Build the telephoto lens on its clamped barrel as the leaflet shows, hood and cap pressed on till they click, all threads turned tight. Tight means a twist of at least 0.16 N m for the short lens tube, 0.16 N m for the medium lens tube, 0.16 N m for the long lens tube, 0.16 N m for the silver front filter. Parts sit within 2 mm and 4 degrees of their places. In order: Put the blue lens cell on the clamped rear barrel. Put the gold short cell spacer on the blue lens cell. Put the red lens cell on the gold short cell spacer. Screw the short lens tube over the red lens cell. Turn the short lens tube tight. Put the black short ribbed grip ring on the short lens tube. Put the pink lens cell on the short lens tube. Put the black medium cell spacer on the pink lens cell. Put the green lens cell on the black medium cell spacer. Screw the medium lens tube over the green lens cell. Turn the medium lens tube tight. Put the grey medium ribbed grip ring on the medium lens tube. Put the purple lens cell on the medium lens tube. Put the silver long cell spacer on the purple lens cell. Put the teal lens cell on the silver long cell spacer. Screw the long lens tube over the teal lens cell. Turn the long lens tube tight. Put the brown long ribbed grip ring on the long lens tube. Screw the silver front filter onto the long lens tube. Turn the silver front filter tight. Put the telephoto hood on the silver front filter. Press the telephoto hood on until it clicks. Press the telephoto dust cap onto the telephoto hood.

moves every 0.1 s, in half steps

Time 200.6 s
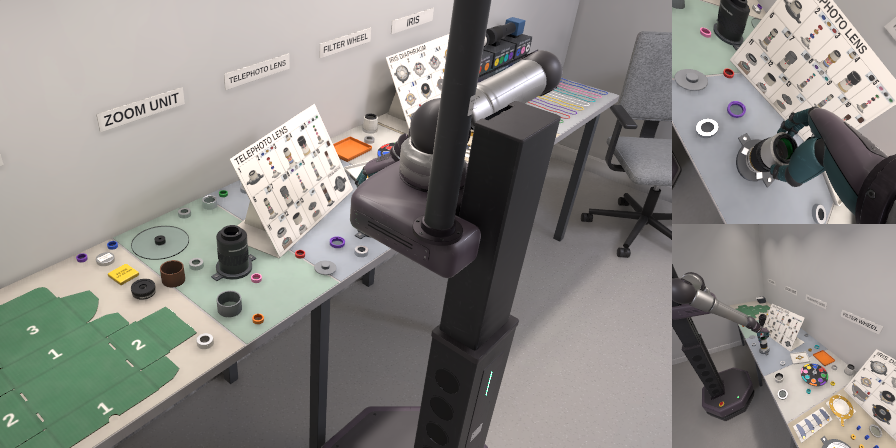C535 R534737626500600500403500526045t512516624i525575625m507577626r490543556l478542551e616627585

hold
hold
hold
hold
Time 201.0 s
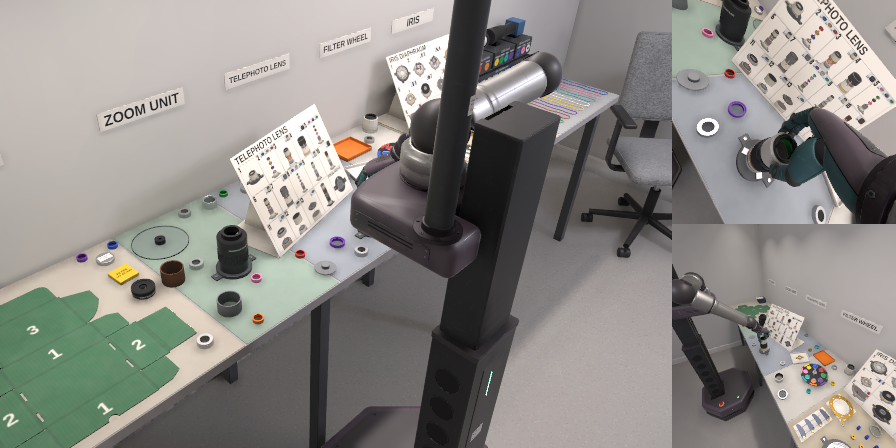C535 R534737626499600500403500524045t514516624i524576625m505576626r490543556l478542551e616628584

R500500498500504500500t508527494i498487498m500485496
R500498498t504512498i499494499m500493498
R500496498t500499500i500501500m500501500
R500490498t500497500i500502500m500503500
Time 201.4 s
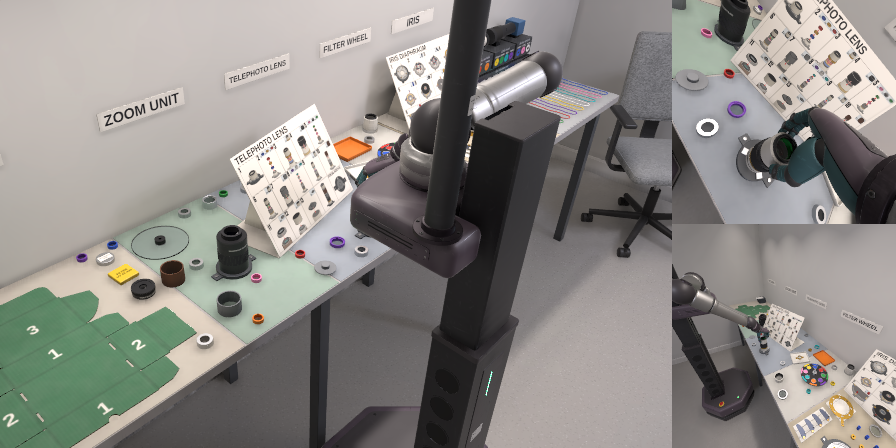C535 R534737626499600500403499525047t514515624i524577625m506577626r490543556l478542551e616628584

R500474498t500496500i500504500m500504500
R496458494500494500500t500488500i500513500m500512500r500499502l500499501
R479442479500470500500t500488500i500515500m500512500r500498506l501498505
R458438460500440500500t501492500i500509500m501509500r500498504l500499504
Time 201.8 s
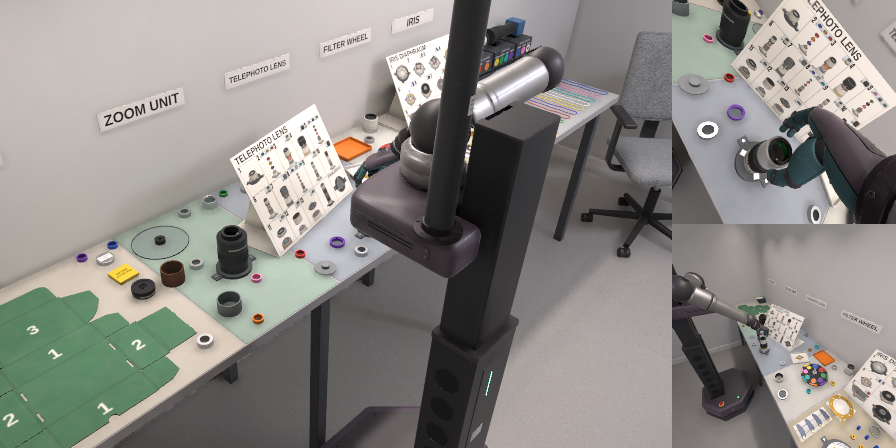C535 R533731625499600500402500521068t514505624i524588626m506588626r490542558l478540552e617625583

R437450441500412500500t501498500r500498507l501498504
R426472428500392500500m501500500l500499504
R420494422500384500500t500501500i500499500r500499505l501499504
R416510419500380500500r500500502l500501503
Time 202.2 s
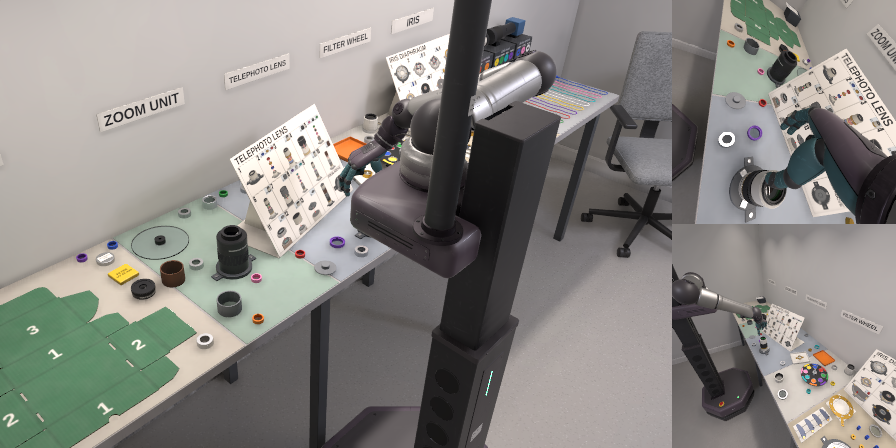C535 R522726615500600500406500467073t515503624i524591626m507591626r490540565l478539558e612630588

R416518419500378500500r500500501l500500502
R416520419500378500500l500500501
R418522418500378500500
R418522418500380500500
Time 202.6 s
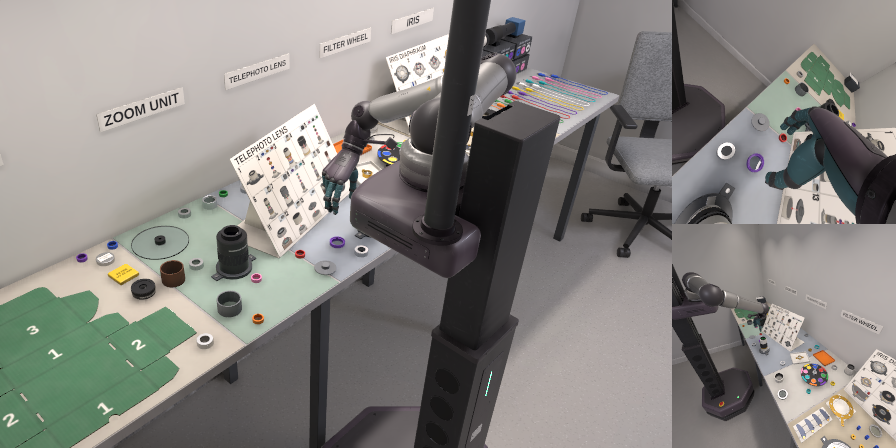C535 R508729602500600500448500414072t515503624i524590626m507590626r490540566l478539560e593636602

R418522418500380498500
R418522419500380498500e319524548
R418522419500378498500e314526532
R418522418498378500500
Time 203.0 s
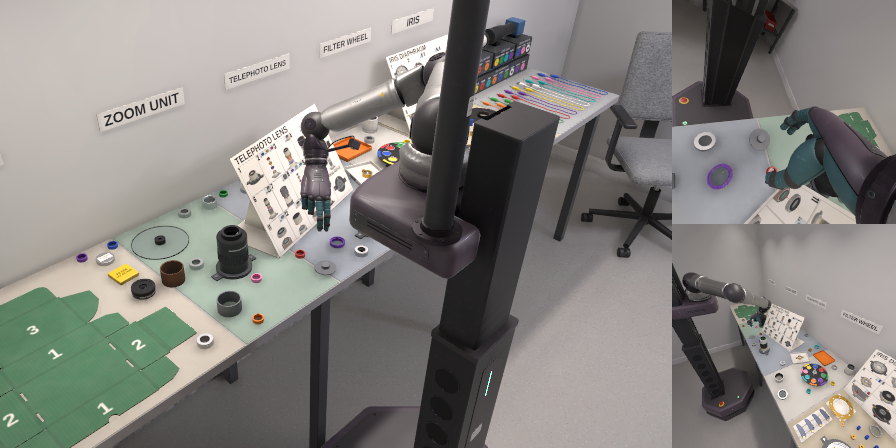C535 R495733589501600500514500401072t515503624i524590626m507590626r490540566l478539560e564640611

R418520418498380500500
R418522418500380500500
R418522418500380500500
R418522418500380500500
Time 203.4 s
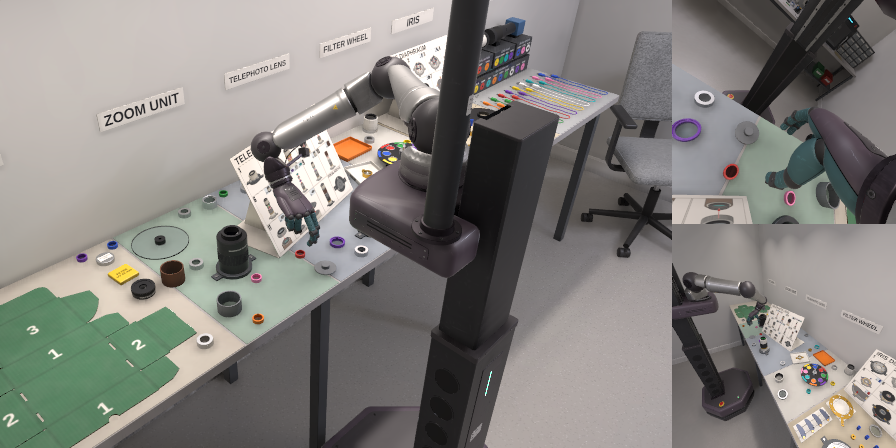C535 R481736576500600500574500433072t515503624i524590626m507590626r490540566l478539560e533643609

R418522418500380500500e323510432
R420522420500378500500e338512421
R420522420500378500500
R420522418500380500500
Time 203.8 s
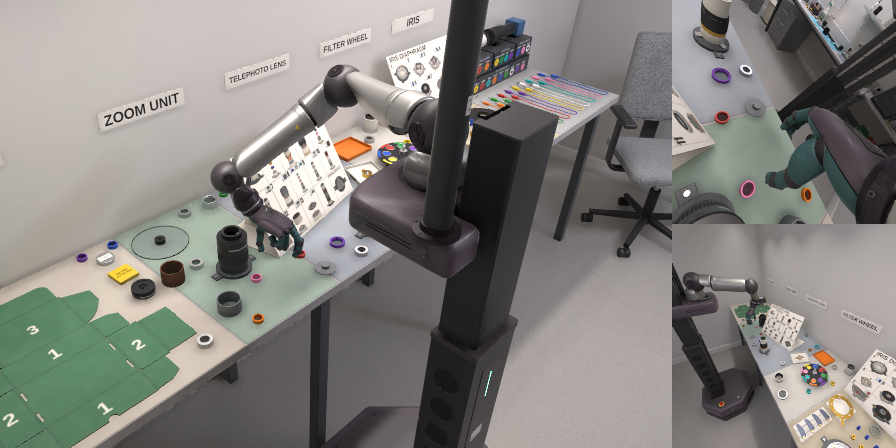C535 R468740563501600500600499496072t515503624i524590626m507590626r490540566l478539560e506645598

R415524413500386500500
R409524409500396500500
R401528403500426502500
R403528403500458502500
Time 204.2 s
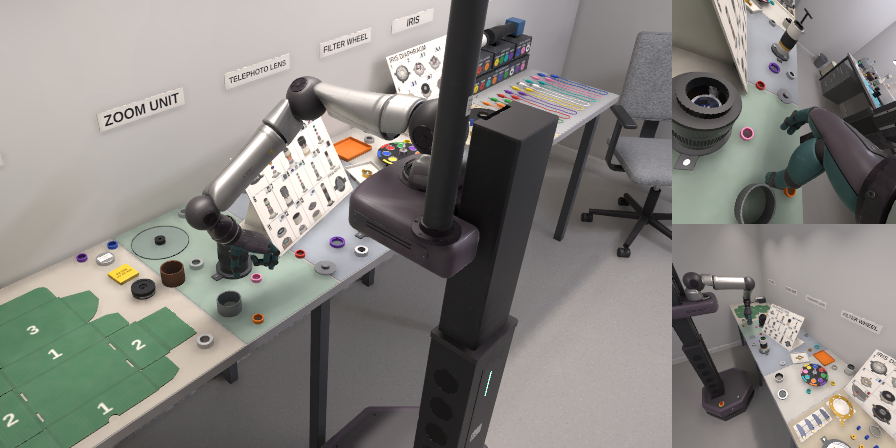C535 R453745549501600500585499552072t515503624i524590626m507590626r490540566l478539560e486646580

R420530420500482502500
R445530443
R470524468
R489518485
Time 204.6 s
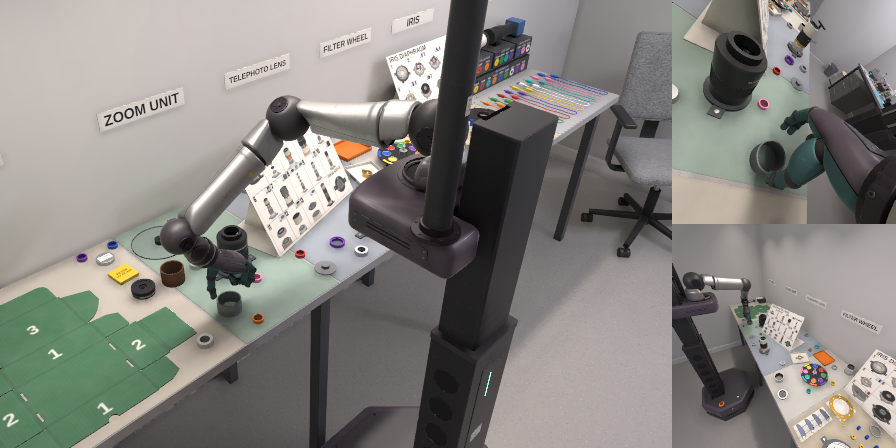C535 R442750538501600500581499559072t515503624i524590626m507590626r490540566l478539560e477651566

hold
hold
R502500500
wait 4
R504498502
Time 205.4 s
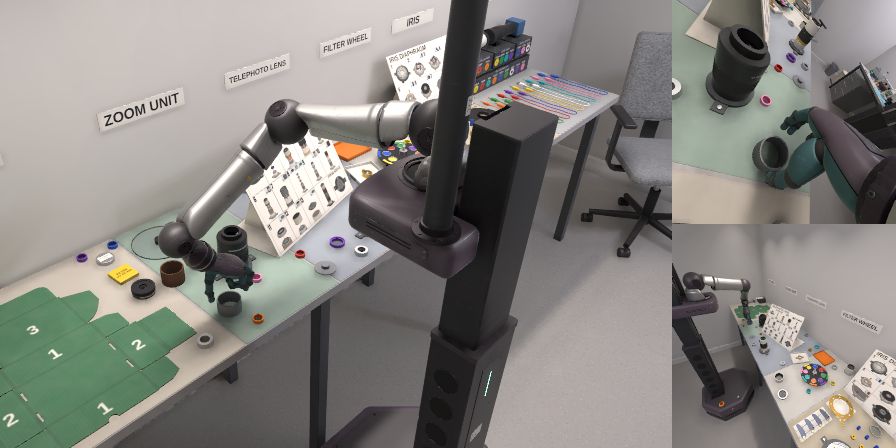C535 R441751537500600500581500559072t515503624i524590626m507590626r490540566l478539560e477652565

R506498502
hold
hold
hold
R500522502
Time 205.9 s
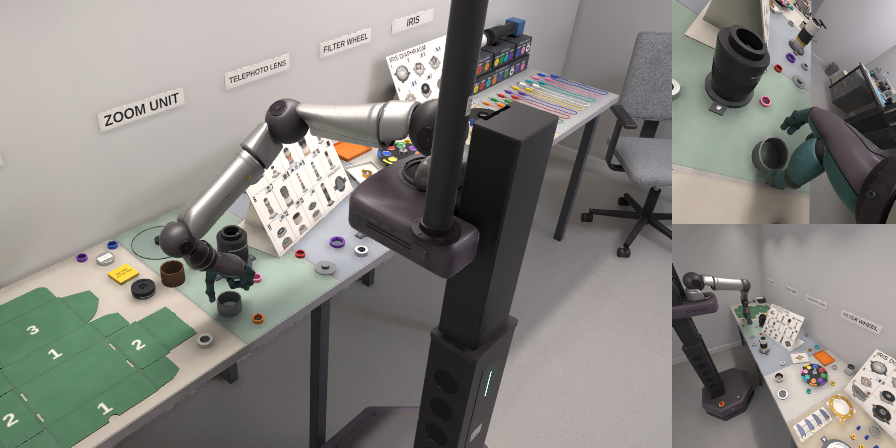C535 R441751537500600500581500559072t515503624i524590626m507590626r490540566l478539560e477652565

R500544504
R500548504
R500536502
hold
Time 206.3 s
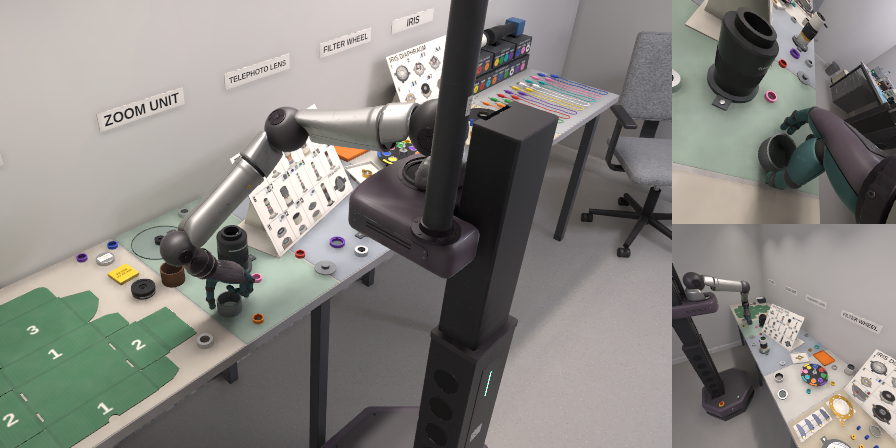C535 R441758538500600500581500559072t515503624i524590626m507590626r490540566l478539560e477656563

hold
hold
hold
Rt500506500i500495500m500494500
Rt500512500i500489500m500488500
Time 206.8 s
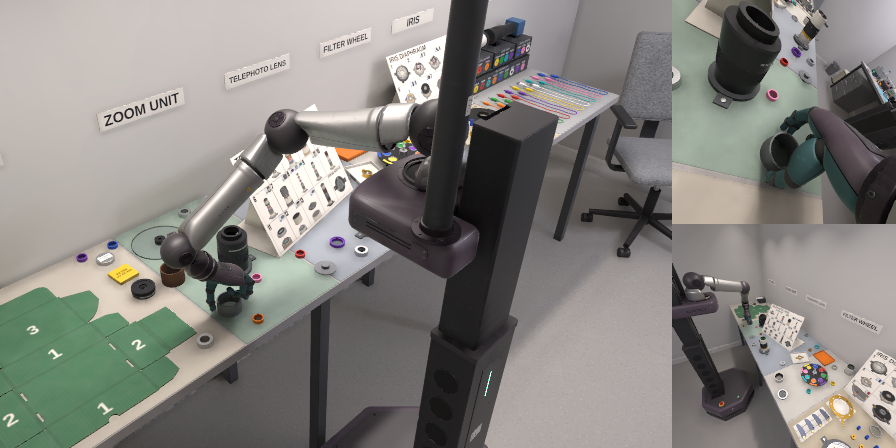C535 R441759538500600500581500559067t515506624i524588626m507587626r490540566l478539560e477656562

Rt500512500i500489500m500488500
Rt500511500i500489500m500488499
Rt500501500i500501500m500498499
Rt500507499i500500499m499497498r500500499l501500499
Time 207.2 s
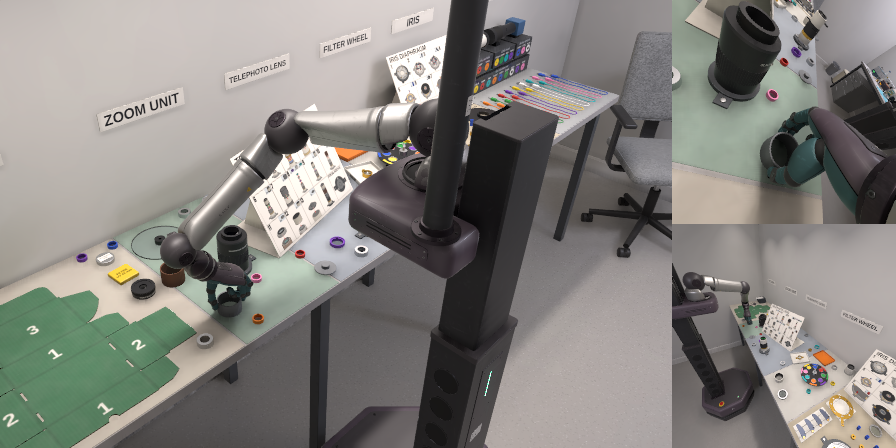C535 R441759538500600500581500559055t515510625i524580626m507581626r490540566l478539560e477656562

Rt501514498i499498499m499495498r500500497l501500497
Rt500515498i499495499m500493498
R504496500t500515499i499493500m500490499r500500497
R506480504i500492500m500489499r500500497l501501497e503494512
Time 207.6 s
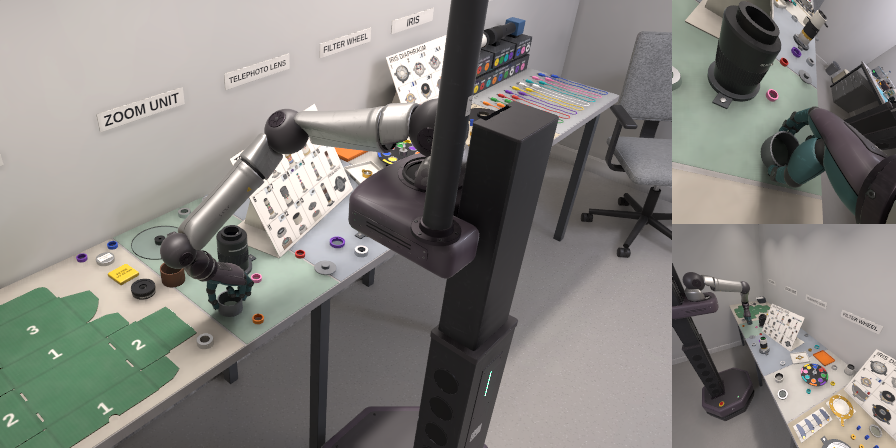C535 R441759538500600500581500559053t515513624i523580625m506581625r490540562l479539557e477656562

R513460511e507480526
R538448534t500515498m500490498r500500497e525466559
R567444562500498500500i499495499r500500497l500500498
R593446587500494500500
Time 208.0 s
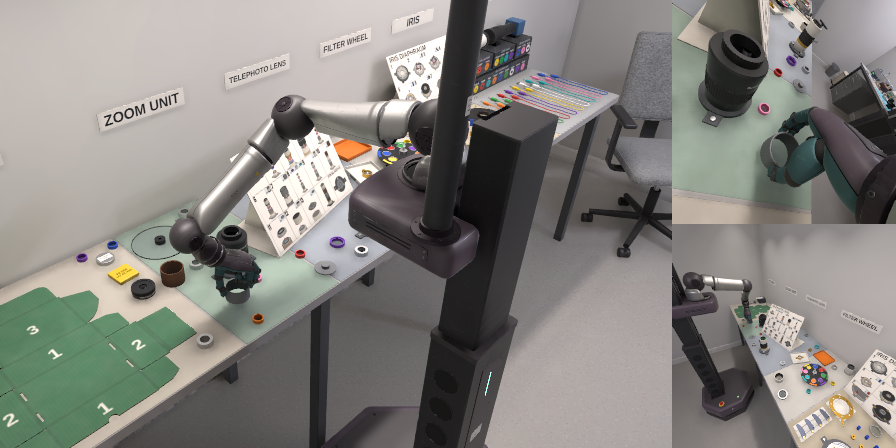C535 R447751544500600500581500559052t515512624i524579625m506580626r490540559l479540553e480652570

R607450600500488500500
R615452604500482500500m500491498r500501498l500501498
R615454604500476498500
R617456604500474498500e593430589
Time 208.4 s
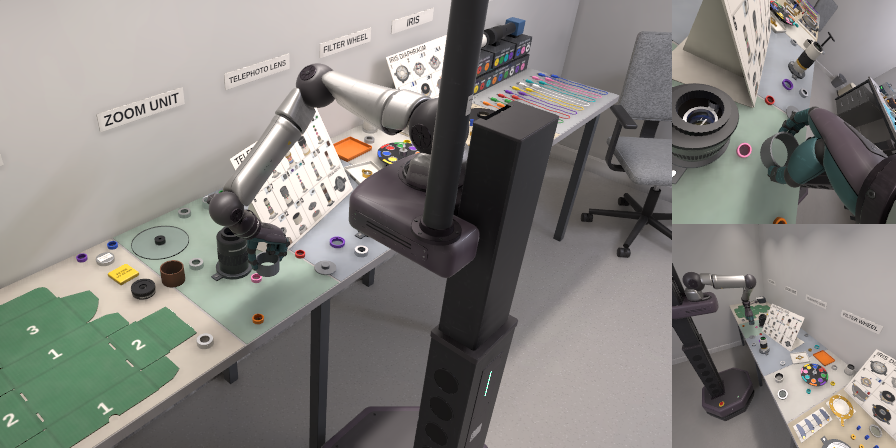C535 R465743561500600500574500567052t515512624i523579625m506581626r491541557l479541551e493640588

R617456604500474498500r499501499l500501499e604426582
R616456606500474498500e606424570
R614454606500472500500e613416560
R614454606502472500500r500502500e617412550
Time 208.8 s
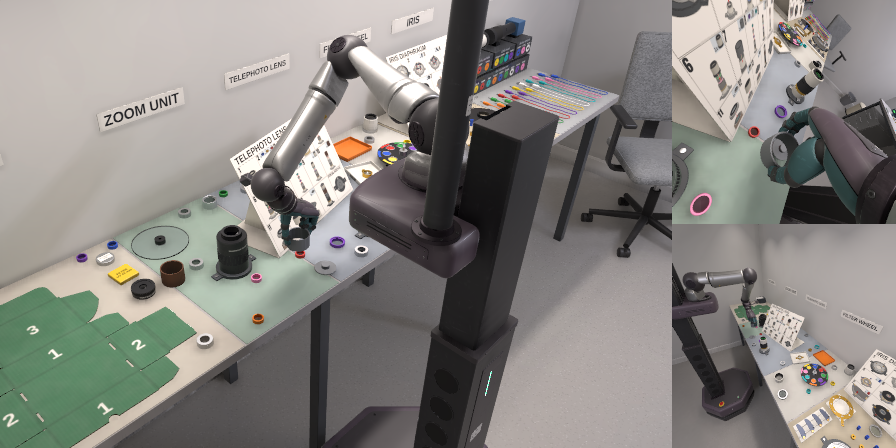C535 R483736579500600500562500578052t515512624i523579625m506581626r490541556l478541551e510627601

R617454604502472500500e622410539
R617454604500474498500e631410529
R615456604500474498500
R615454604500474498500
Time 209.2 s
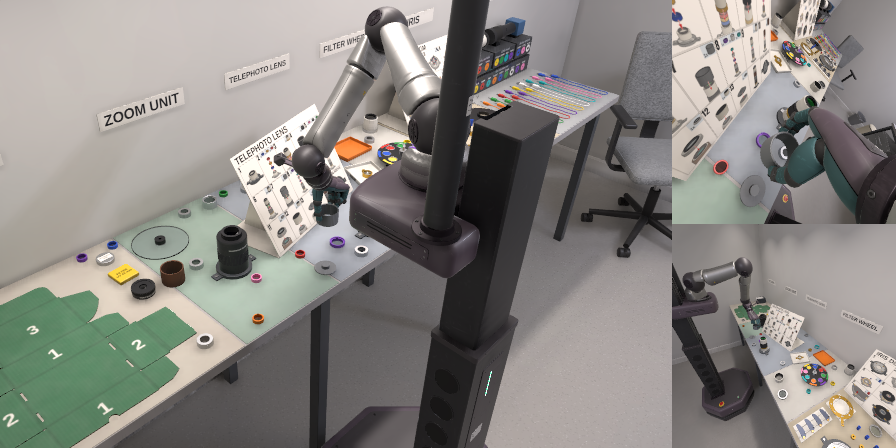C535 R502729596500600500550500587052t515512624i523579625m506581626r490543556l478541551e531612606

R615456604502472500500
R615456604502472500500e633408477
R615458602500472500500e630416467
R611468600500474498500e620430464
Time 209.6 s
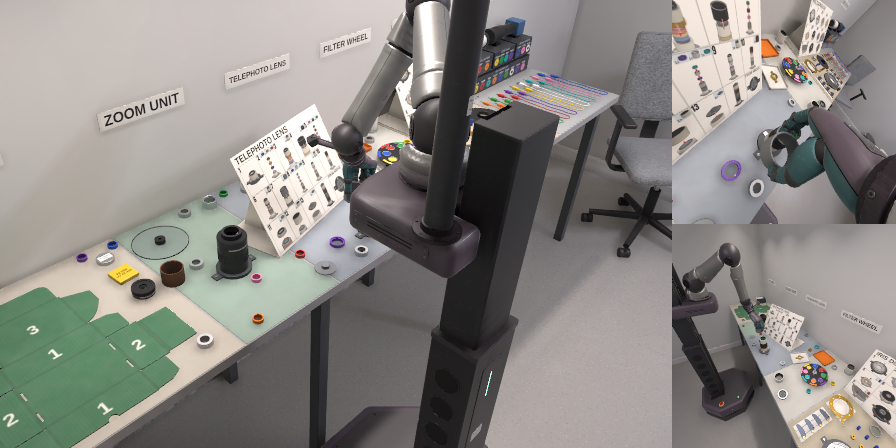C535 R520722614500600500535500593052t515512624i523579625m506581626r490543556l478541551e553597604

R603482592500476498500
R582498573502480500500
R557508549502486500500t499516498r500500499
R533512528
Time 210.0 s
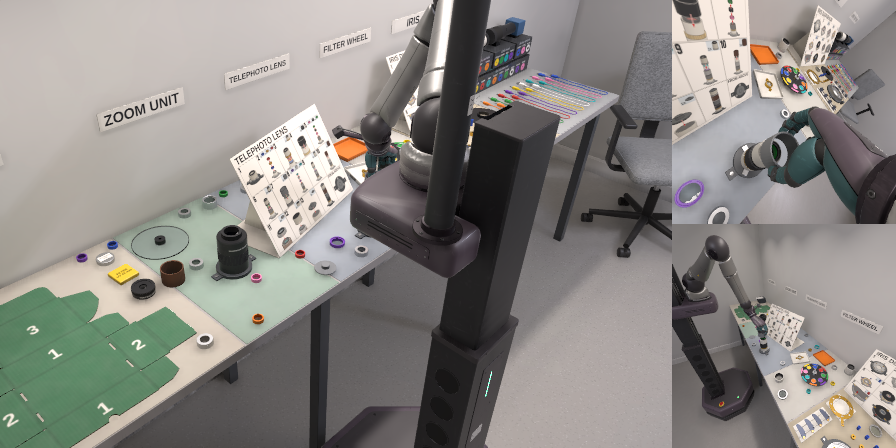C535 R533722626500600500525500597052t515512624i523579625m506581626r490543556l478541551e567591599

R515510513
R508506504
R502502500500500500500
hold
hold
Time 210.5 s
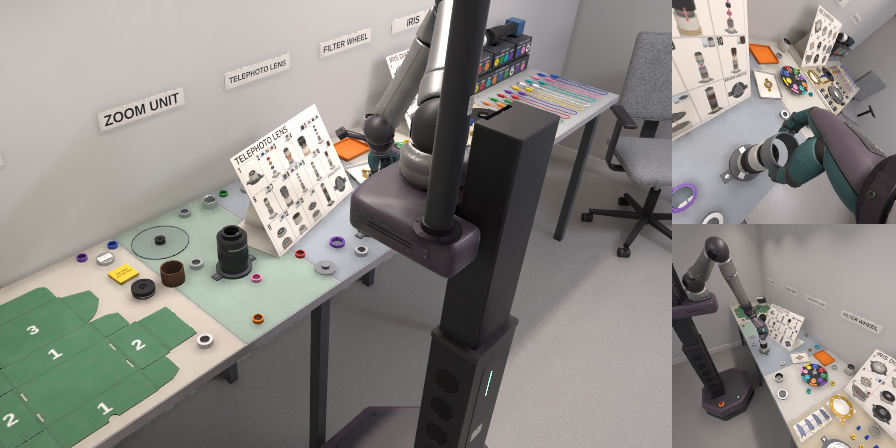C535 R534723627501600500524500597052t514512624i523579625m506581626r490543556l478541551e568592600

R500498498
hold
hold
hold
R500498496
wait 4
R500498498
hold
hold
R496506498
R492514498
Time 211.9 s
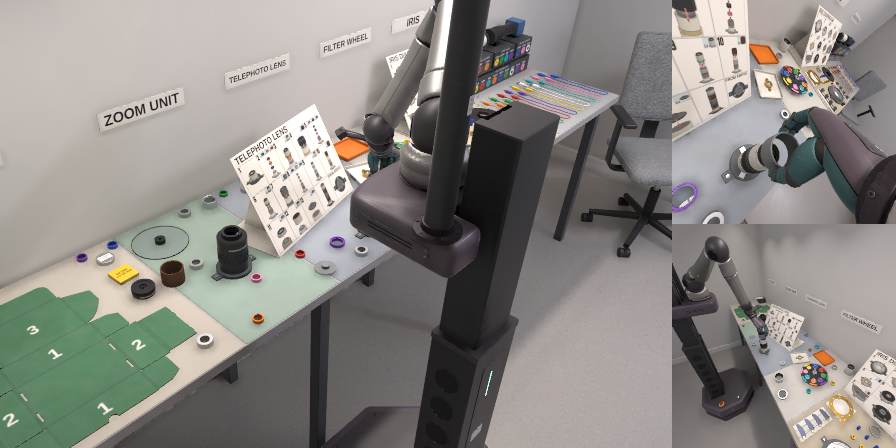C535 R534723627500600500525500597052t514512624i523579625m506581626r490543556l478541551e568592600

R492522498t501515498
R494524498
R498528498e503532514
R500530498
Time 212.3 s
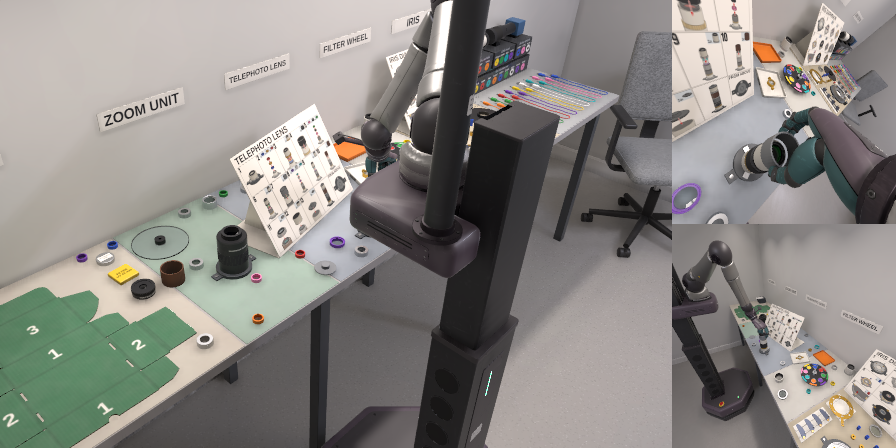C535 R532727627501600500524500597052t514512624i523579625m506581626r490543556l478541551e567596602

R502534498
R502534498500500500500
R500536498
R500534498
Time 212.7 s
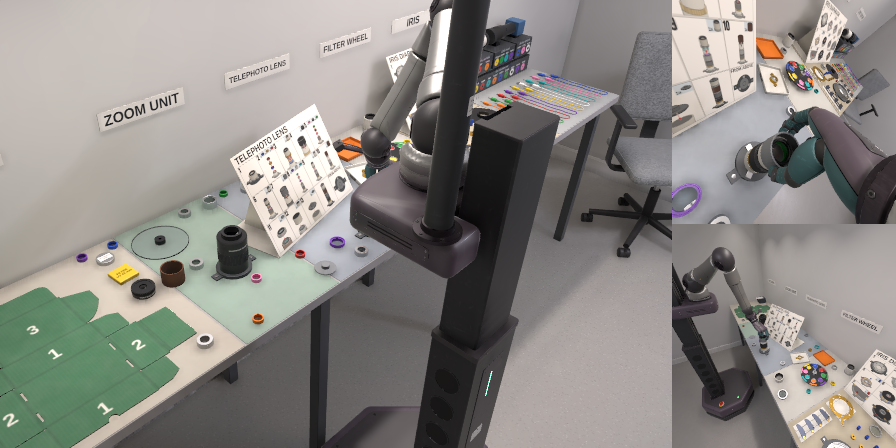C535 R533733627501600500525500597052t514512624i523579625m506581626r490543556l478541551e567602605

R500526498
R500520496
R500512498
hold
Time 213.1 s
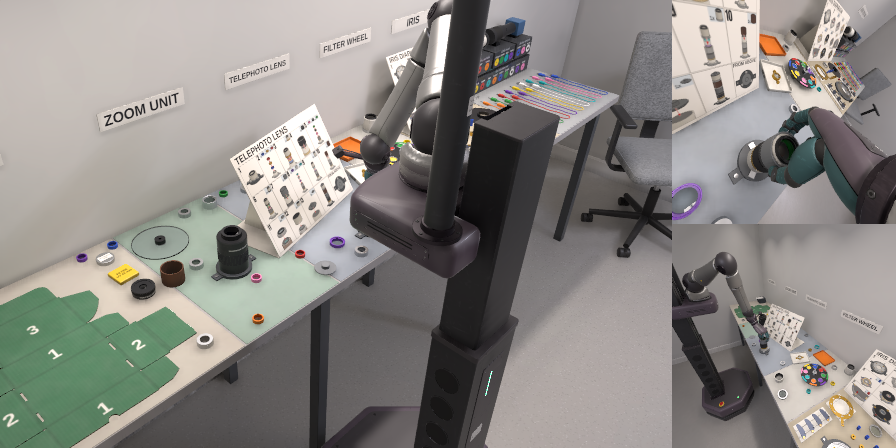C535 R532737627501600500524500597052t514512624i523579625m506581626r490543556l478541551e566606606

hold
hold
R502502498500502500500t501508499i500497500m500495499
Rt500499500i500499500m500499500
R500498498t500498500i500502500m500502500
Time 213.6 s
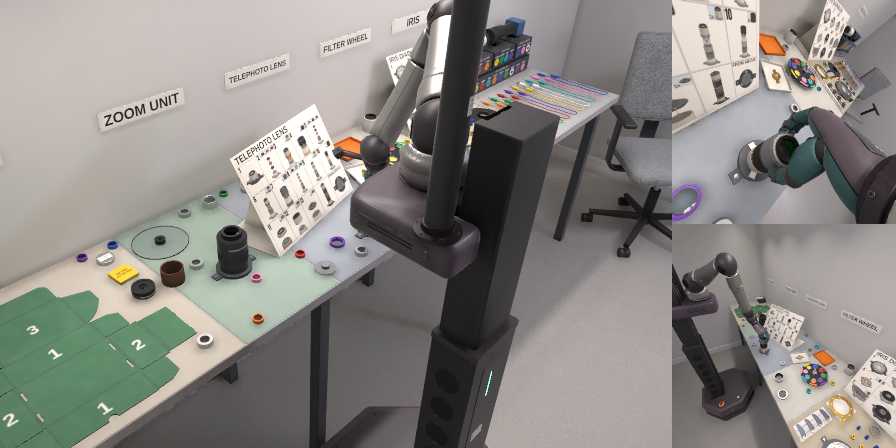C535 R532737627501600500525500597054t514511624i524579625m506581626r490543556l478541551e566607606

R500492496500502500500t500496500i500505500m500504500
R500476496500500500500t500493500i500510500m500509500r500499502l500499501e506480492
R498456494500496500500i500509500r500497503l500498505
R483432483500488500500t501496500i500505500m500505500r500498506
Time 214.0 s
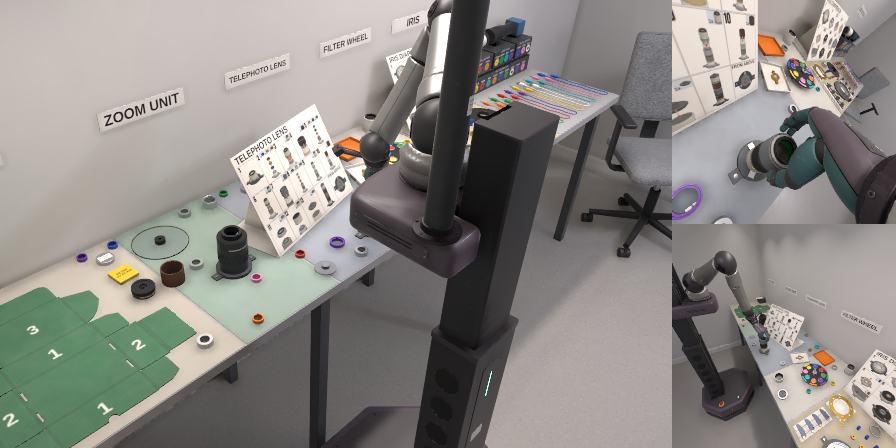C535 R532734627501600500525500597068t514505624i524588625m506589626r490542557l478540552e567604605

R462422466500480500500t501499500m500501500r500499504
R435444446500470500500r500500503e473454483
R418486431500460500500t500501500r500500502l501500502e464502506
R416546427500458500500r500500502e456566534
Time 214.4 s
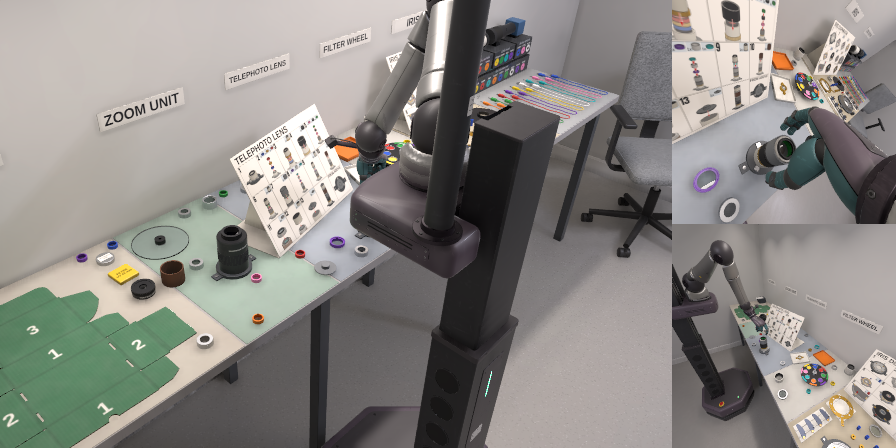C535 R524725620501600500510500599070t515504624i524589625m506590626r490540562l478539556e563596602

R421594434500462502500r500500502e447614549
R429622440500472502500r500500502l500500502e441644551
R439628447500480502500r500500502e438652539
R454610457r500500502l500500502e449628525
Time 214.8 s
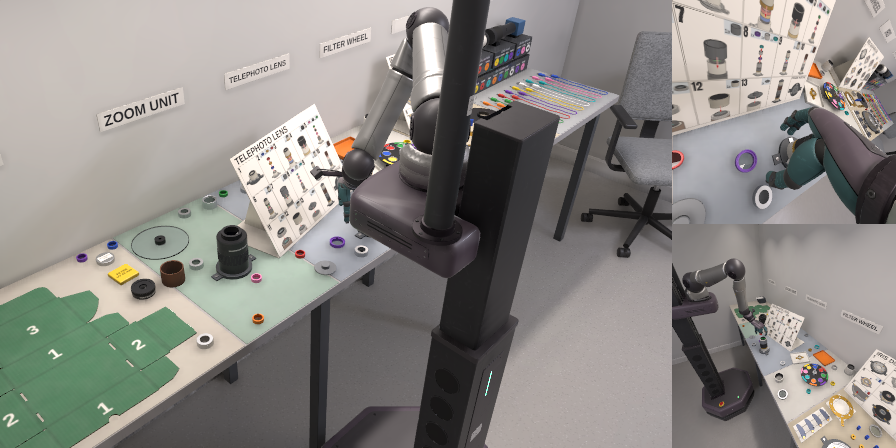C535 R511742610500600500492500600070t515505624i524589625m506590626r490540564l479539558e554616610

R474586471e465596514
R489554485e482564505
R496532494
hold
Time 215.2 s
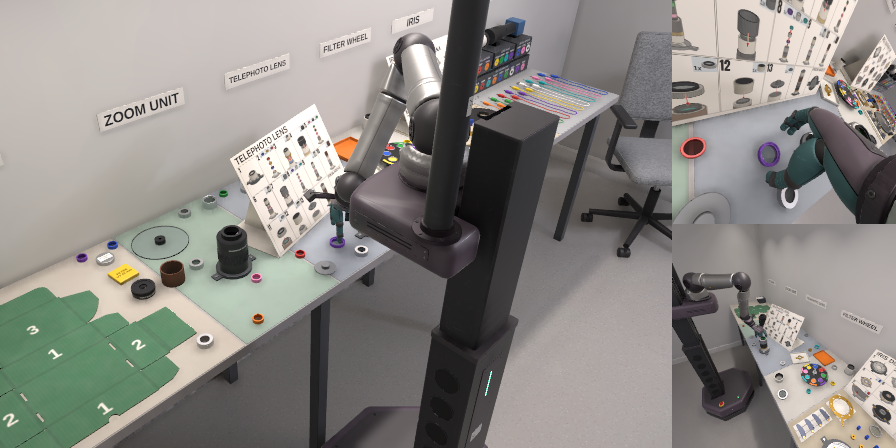C535 R508754606500600500490500599070t515505624i524589625m506590626r490540566l479539559e550629612

hold
hold
hold
R500514498t500506500i500494500m500495499
R500528498
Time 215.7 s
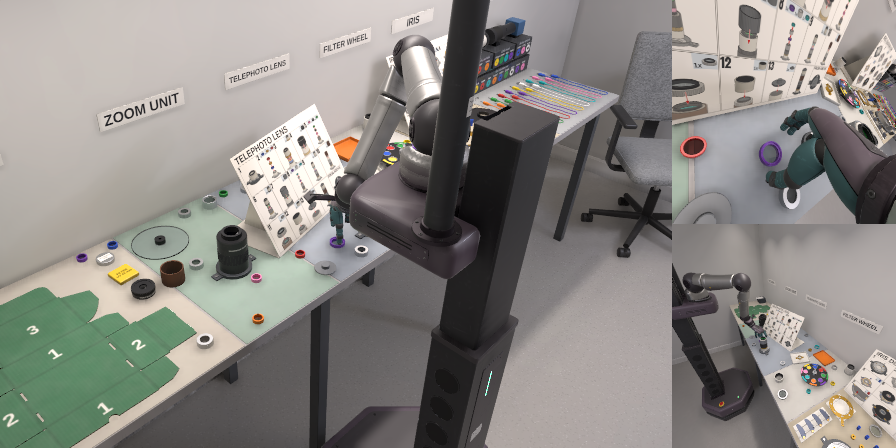C535 R508755606500600500490500599068t515505624i524588625m506589625r490540566l479539559e549630612

R500538498t500506500m500495500
R502538496t500501500i500499500m500499500
R502530498t500505500i500497500m500498500
R502520498t500502500i500498500m500497500
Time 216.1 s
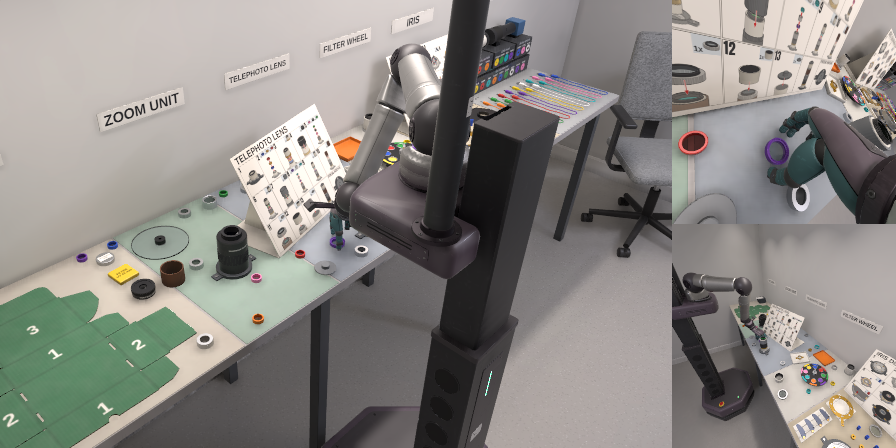C535 R508761606500600500490500599058t515511624i524583625m506584625r490540566l479539559e548636612

R500510500t500505500i500497500
R500504498t500499500i500500501
Ri500501500
Ri500501500
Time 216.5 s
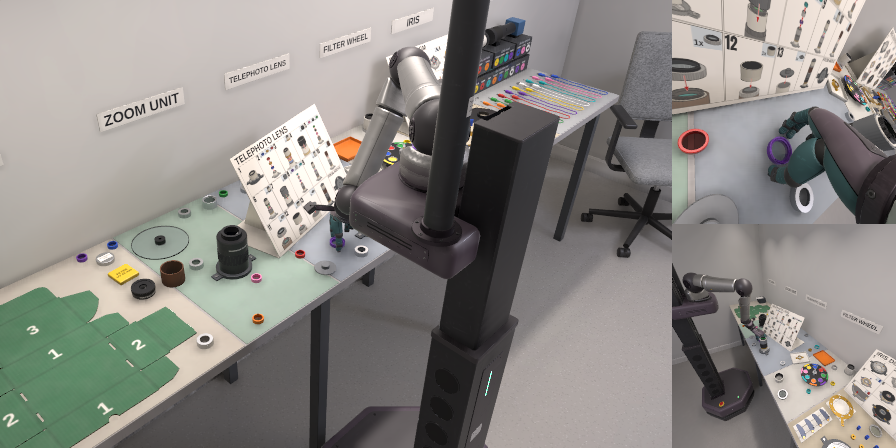C535 R508762606500600500490500599055t515512624i524582625m506582625r490540566l479539559e548637612

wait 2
Rt500512500i500488500m500488500
hold
Rt500512500i500488500m500488500
Rt500499500i500499500m500499500
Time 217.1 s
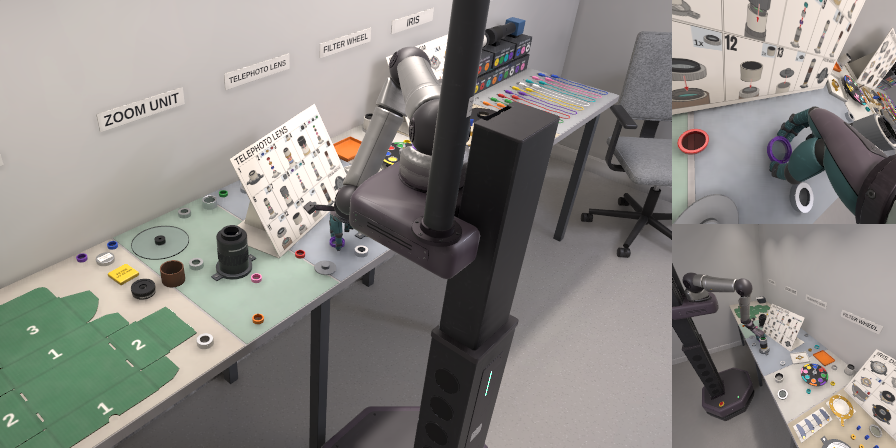C535 R508762606500600500490500599039t515518625i524572626m506572626r490540566l479539559e548637612

Rt500505499i499498499m500498499
Rt501511498i499496499m500496498r500500497l500500497
Rt501516497i499493499m500494498l501500497
Rt501514497
R502488500t501515497i499491498m500492498r500500497l501501498
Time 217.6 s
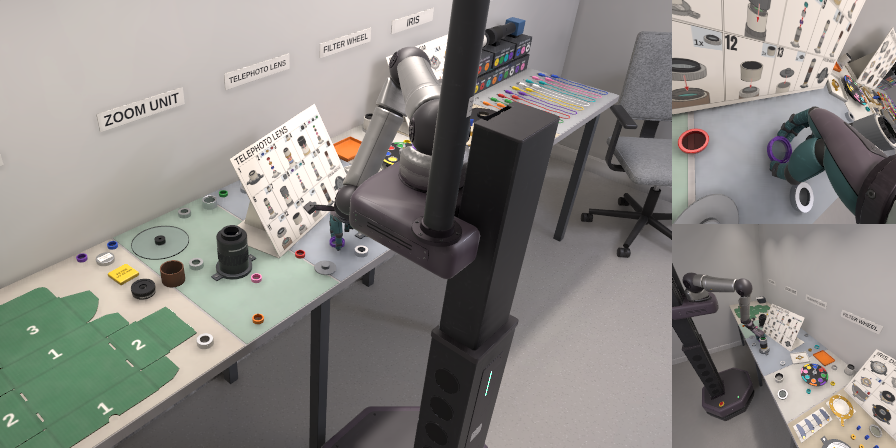C535 R508762606500600500490500599038t515520624i524573626m506572625r490540563l479539557e548637612

R502470500l501501498
R510440507r500500497l500500498e516444499
R523410515500502500500m500493498r500500497l500500498e534410496
R539384526500508500500e549378489
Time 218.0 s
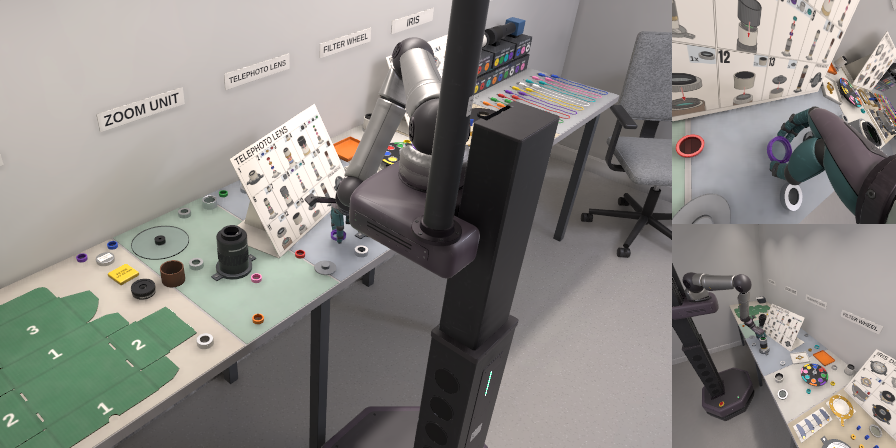C535 R509754607500600500490500600037t515520624i524572625m506572625r491540560l479540554e550629612

R550370535500514500500r500501497l500501498e555358477
R558366541500520500500e558350463
R566368548500526500500e557352449
R577390554500532500500r499501499l500501499e555372445
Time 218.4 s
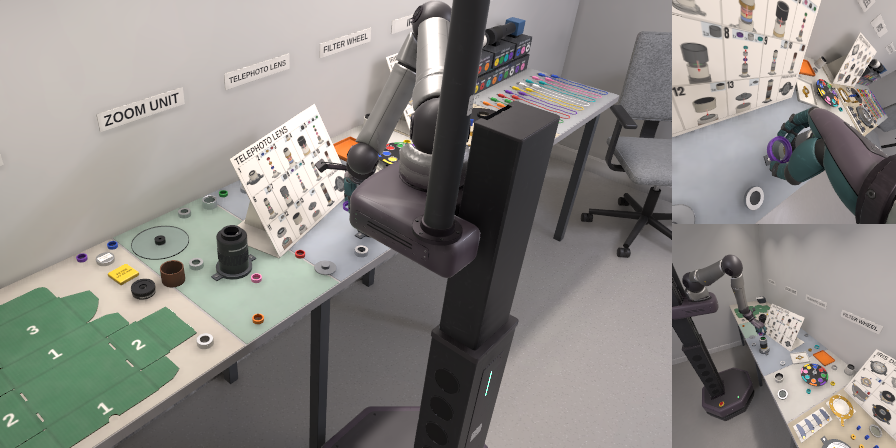C535 R518733614500600500500500600037t515520624i524572625m506572625r491541557l479541552e560606607

R585422563500536500500e551406453
R581458560500536500500e542446468
R565486550500528500500r500501499l500500499e531478484
R546502533500520500500e518498495
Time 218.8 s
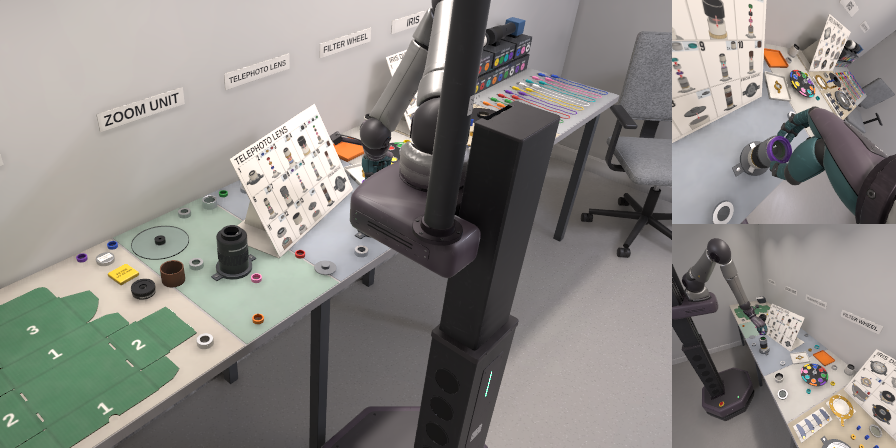C535 R530724624500600500519500598037t515520624i524572625m506572625r490542556l478542551e567594601

R527508517e510506501
R514506507500506498500e504508502
Re500506502
hold
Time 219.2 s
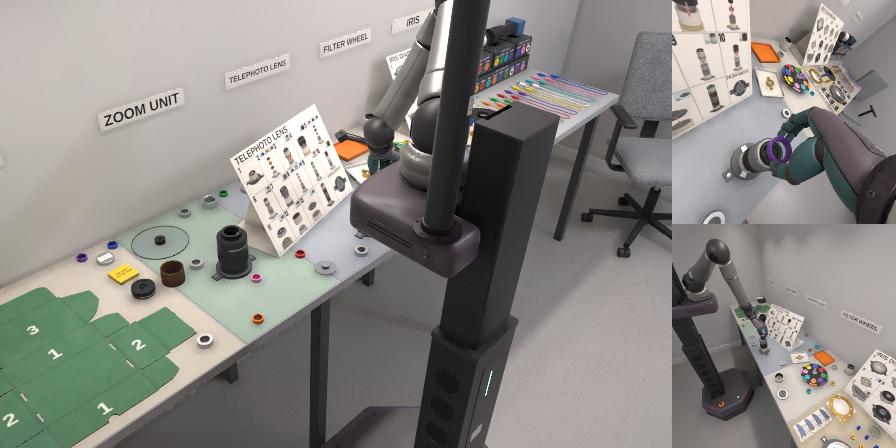C535 R534725626500600500524500597037t515520624i524572625m506572625r490543556l478541551e568594601

R500500498
hold
hold
R500512498
R500524498
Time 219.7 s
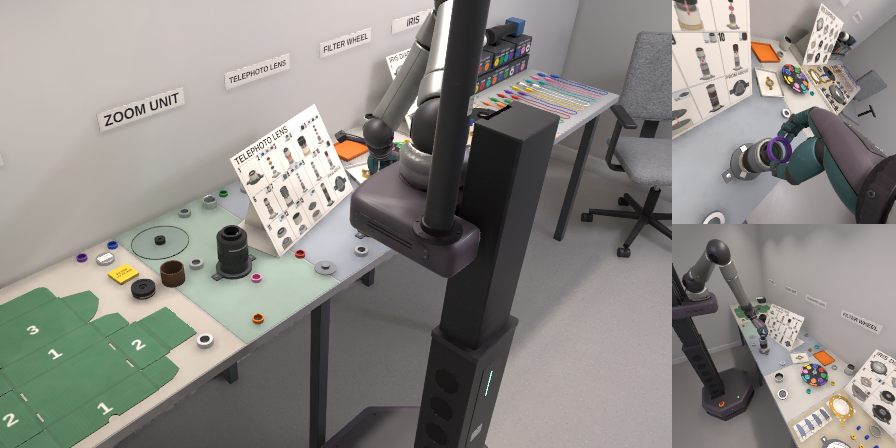C535 R534725627501600500524500597037t515520624i524572625m506572625r490543556l478541551e568595601

R500530496
R500526496
R500520498
R500514498
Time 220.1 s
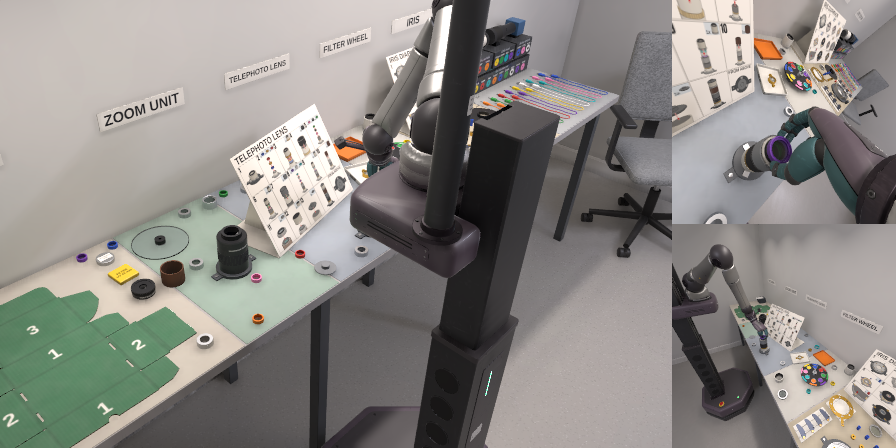C535 R534730626501600500524500597037t515520624i524572625m506572625r490543556l478541551e568600603

hold
hold
hold
R500502496500502502500t500511498i500494499m500495499
Rt500504500i500498500m500498500
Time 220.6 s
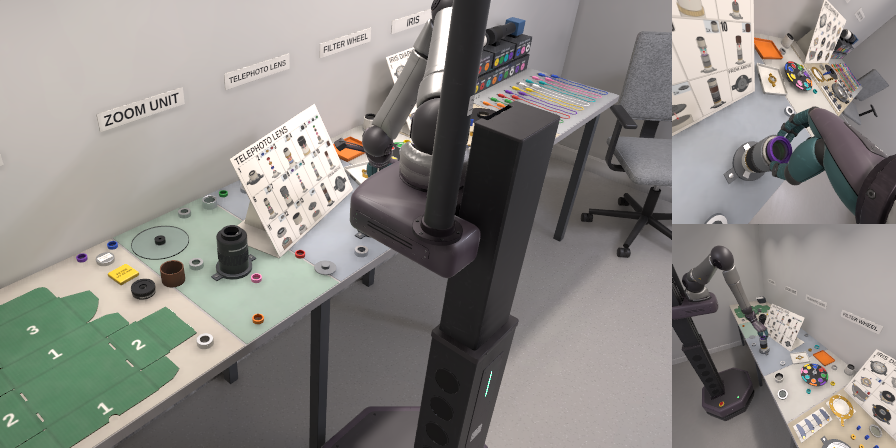C535 R534731627501600500525500597037t515520624i524572625m506572625r490543556l478541551e568600604

R500498496t500499500i500501500m500501500
R500492496500502500500t500497500i500503500m500503500
R500478496500500500500t500495500i500505500m500505500
R500458498500498500500t500492500i500509500m500509500r500500503l500499504
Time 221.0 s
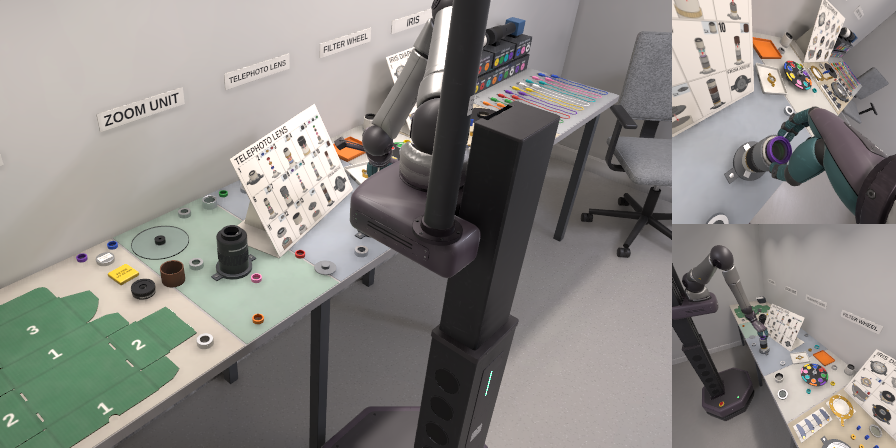C535 R533730626500600500526500597044t515517624i524575625m506575625r490543556l478541551e568599603

R502420498t500495500i500507500m500507500r500499504l500499503e504422458
R502386498i500504500r500498507l501498506e502388432
R500362496r500499504l500500503e495364408
R500358496r500500504l500500503e488362393
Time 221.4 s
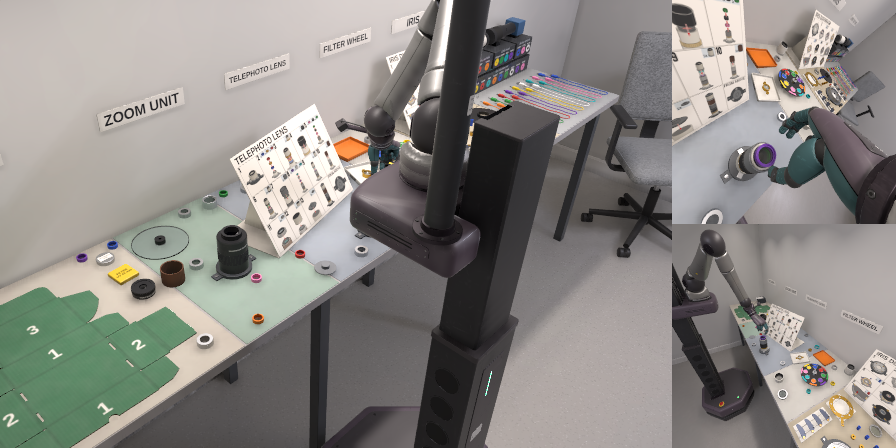C535 R534714627500600500525500597055t514512624i524582625m506582625r490541562l478540556e568584594

R498378496r500500502l500500502e485386399
R500408498r500500502
R500444498r500500502
Rr500500502l501500501
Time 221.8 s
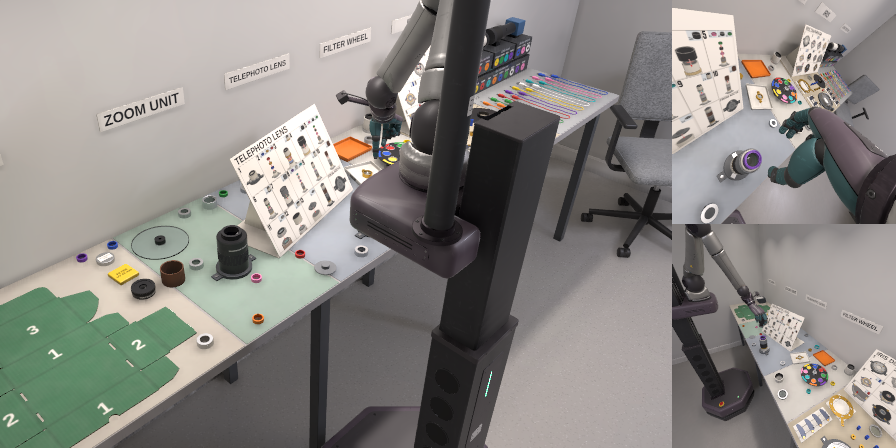C535 R534697626500600500525500597055t514511624i524582625m506582625r490541565l478540558e566568580

R500490498
Rr500499501
Rl500499501
hold
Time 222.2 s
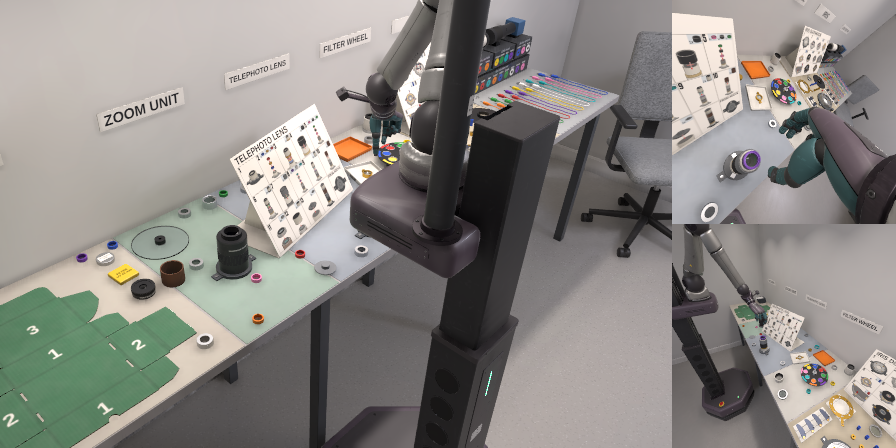C535 R533696626500600500525500597055t514511624i524582625m506582625r490540566l479539559e566567579

B500504500
B500517500
B500533501
B500546501
